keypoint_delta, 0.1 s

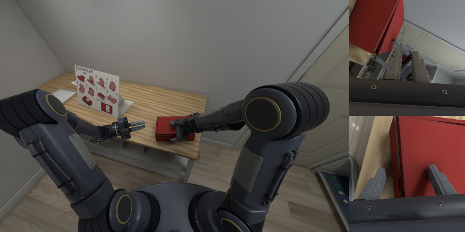R -9 583 377, -51 81 29, -2 -35 94, 70. L -177 524 394, 91 17 39, 1 -93 38, 16. Base. Head 0 49. Camera 668, 0 75 66, 100 0 0

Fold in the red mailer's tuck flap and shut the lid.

R500510501501501498500502498 L490491496500500499500500499 B500500500
